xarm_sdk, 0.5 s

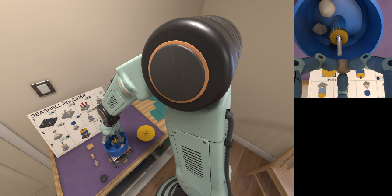R 423 87 1032, 30 8 -95, 40 90 20, 21, tips 0 -18 132, 17 9 132, -16 8 132. Base. Camera 34 154 1571, 58 -50 -64, -65 -76 0
arm.set_servo_cartesian([423.4, 87.2, 1032.1, 168.2, 13.5, 153.3])
arm.set_gripper_position(124)
arm.move_thumb(0.0, -18.5, 132.2)
arm.move_index(16.5, 8.9, 132.3)
arm.move_middle(-15.8, 8.4, 132.4)
base.move(0.0, 0.0, 0.0)

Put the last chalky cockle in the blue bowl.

arm.set_servo_cartesian([416.6, 88.9, 1009.4, 170.0, 16.6, 164.1])
arm.set_gripper_position(35)
arm.move_thumb(0.0, -16.5, 131.1)
arm.move_index(11.8, 6.8, 129.9)
arm.move_middle(-11.1, 6.3, 130.0)
